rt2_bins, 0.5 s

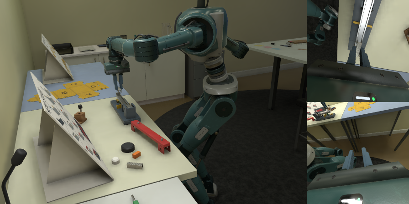R 80 -400 125, 68 57 -47, 64 -77 0, 25. L 410 250 102, 0 0 -100, 87 49 0, 12. Base. Camera 37 1472 524, 16 -92 -37, -99 -15 -4

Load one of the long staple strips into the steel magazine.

0 128 128 128 128 128 128 197 127 130 121 128 129 128 233 128 128 128
